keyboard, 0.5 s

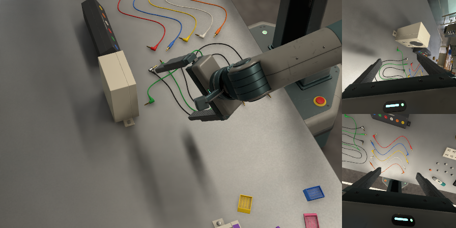R -12 895 1268, 0 100 0, -43 0 90, 128. L 6 1038 823, -53 71 45, -55 -70 46, 128. Camera 1133, -1 81 59, 100 1 0

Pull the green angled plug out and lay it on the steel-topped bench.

R> a1 w2 L> d3 r9 s3
